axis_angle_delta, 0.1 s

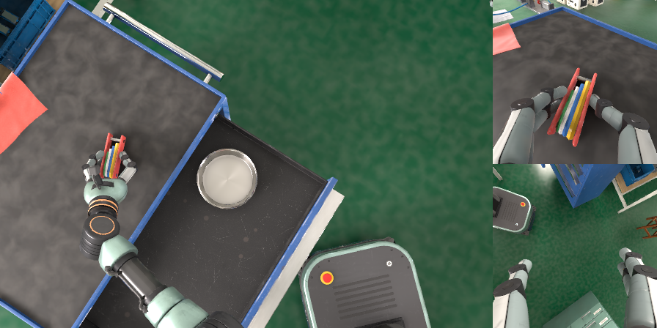R 653 -250 1162, 12 34 -93, 92 30 23, 126, tips 0 -75 146, 12 74 147, -12 74 147. L 618 633 982, 76 -5 -65, -8 -100 -1, 33, tips 0 28 145, 12 -19 146, -12 -24 146. Camera 402 355 2117, 12 -2 -99, -22 -98 -1

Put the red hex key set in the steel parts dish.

right position: 0.0 0.0 0.0; rotation: 0.69 -0.72 -0.06 0.1
left position: 0.0 0.0 0.1; gripper: 1.8; thumb: 0.0 -2.1 -0.7; index: 0.0 1.6 -0.5; middle: 0.0 1.4 -0.4
